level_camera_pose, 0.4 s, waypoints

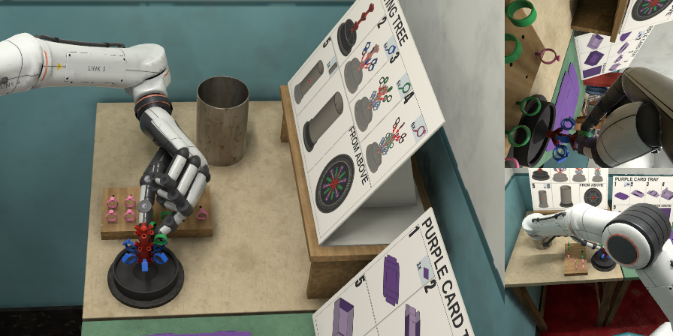R -101 1050 947, -34 46 -82, 90 -10 -43, 0, tips 22 52 177, 23 81 178, 9 62 105, -14 58 93, -30 55 84. Base. Camera 1157, 4 69 72, 100 -6 0
R475762487466546418590490457000t500500500i500500500m500500500r500500500l500500500 B500500500

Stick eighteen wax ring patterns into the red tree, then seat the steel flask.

R476761490465545418590491457000t500499500i500501500m500500501r500500501
